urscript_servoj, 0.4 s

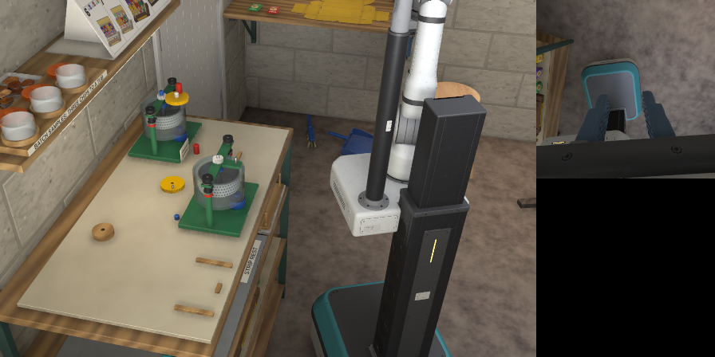R joints 21 2 114 -1 64 -19, 433 -148 270, 0 -1 -100, -3 -100 1, 36. Torso joints 530. Base. Camera -1369 721 1166, 79 -16 -60, -19 -98 1
servoj([0.3664, 0.0327, 1.9854, -0.0112, 1.1205, -0.3281])
rq_move(171)
set_torso([0.530])
set_base([0.000, 0.000, 0.0000])

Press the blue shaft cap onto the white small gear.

servoj([0.3401, 0.0454, 1.9757, -0.0199, 1.1209, -0.3027])
set_base([0.031, 0.003, 0.2960])
